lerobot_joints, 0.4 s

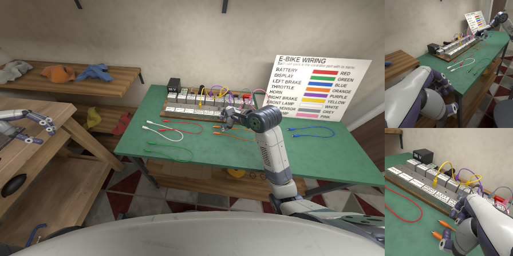R joints 14 19 -9 130 26 -90 34, 498 -156 79, 10 35 -93, 100 -3 9, 13, tips 17 27 107, 17 67 108, 6 43 74, -10 40 66, -21 39 59. L joints 78 95 -81 83 146 -83 -49, 390 479 183, -25 -49 -84, -75 64 -15, 24, tips 15 -28 124, 21 -66 125, 4 -66 125, -12 -67 122, -27 -69 109. Torso joints 673. Base. Camera 125 -4 538, 61 -3 -79, -5 -100 0
{"right_j1.pos": 13.7, "right_j2.pos": 19.4, "right_j3.pos": -9.0, "right_j4.pos": 129.6, "right_j5.pos": 25.8, "right_j6.pos": -90.3, "right_j7.pos": 33.7, "right_grip.pos": 14, "right_thumb_x.pos": 17.2, "right_thumb_y.pos": 26.9, "right_thumb_z.pos": 106.6, "right_index_x.pos": 17.5, "right_index_y.pos": 66.9, "right_index_z.pos": 107.7, "right_middle_x.pos": 6.2, "right_middle_y.pos": 43.5, "right_middle_z.pos": 73.8, "right_ring_x.pos": -9.8, "right_ring_y.pos": 40.2, "right_ring_z.pos": 66.0, "right_little_x.pos": -21.5, "right_little_y.pos": 39.5, "right_little_z.pos": 59.2, "left_j1.pos": 77.7, "left_j2.pos": 95.1, "left_j3.pos": -81.0, "left_j4.pos": 83.3, "left_j5.pos": 146.4, "left_j6.pos": -83.0, "left_j7.pos": -48.8, "left_grip.pos": 25, "left_thumb_x.pos": 15.1, "left_thumb_y.pos": -27.5, "left_thumb_z.pos": 124.4, "left_index_x.pos": 21.0, "left_index_y.pos": -66.1, "left_index_z.pos": 125.4, "left_middle_x.pos": 4.1, "left_middle_y.pos": -66.5, "left_middle_z.pos": 125.0, "left_ring_x.pos": -12.4, "left_ring_y.pos": -67.2, "left_ring_z.pos": 121.7, "left_little_x.pos": -27.4, "left_little_y.pos": -68.8, "left_little_z.pos": 109.3, "t1.pos": 673.4, "forward.pos": 0.0, "left.pos": 0.0, "turn_left.pos": 0.0}

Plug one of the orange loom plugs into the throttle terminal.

{"right_j1.pos": 5.1, "right_j2.pos": 17.7, "right_j3.pos": -4.1, "right_j4.pos": 127.9, "right_j5.pos": 24.0, "right_j6.pos": -85.2, "right_j7.pos": 38.2, "right_grip.pos": 14, "right_thumb_x.pos": 17.1, "right_thumb_y.pos": 26.9, "right_thumb_z.pos": 106.6, "right_index_x.pos": 17.7, "right_index_y.pos": 67.5, "right_index_z.pos": 107.2, "right_middle_x.pos": 6.3, "right_middle_y.pos": 43.5, "right_middle_z.pos": 73.6, "right_ring_x.pos": -9.8, "right_ring_y.pos": 40.2, "right_ring_z.pos": 65.9, "right_little_x.pos": -21.3, "right_little_y.pos": 39.5, "right_little_z.pos": 59.3, "left_j1.pos": 77.7, "left_j2.pos": 95.0, "left_j3.pos": -81.0, "left_j4.pos": 83.3, "left_j5.pos": 146.4, "left_j6.pos": -83.0, "left_j7.pos": -48.8, "left_grip.pos": 24, "left_thumb_x.pos": 15.2, "left_thumb_y.pos": -27.5, "left_thumb_z.pos": 124.4, "left_index_x.pos": 21.0, "left_index_y.pos": -66.4, "left_index_z.pos": 124.7, "left_middle_x.pos": 4.1, "left_middle_y.pos": -65.8, "left_middle_z.pos": 125.5, "left_ring_x.pos": -12.4, "left_ring_y.pos": -67.1, "left_ring_z.pos": 121.7, "left_little_x.pos": -27.3, "left_little_y.pos": -68.6, "left_little_z.pos": 109.3, "t1.pos": 673.4, "forward.pos": 0.0, "left.pos": 0.1, "turn_left.pos": 0.0}
